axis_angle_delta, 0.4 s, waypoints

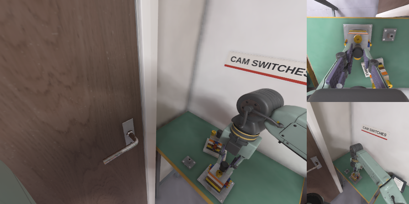R 574 -29 133, -1 0 -100, 30 95 0, 23. Base. Camera 231 48 547, 70 45 -55, 54 -84 0

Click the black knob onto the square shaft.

position: 0.0 0.0 -1.0; gripper: 0.0
base: 0.0 0.0 0.0
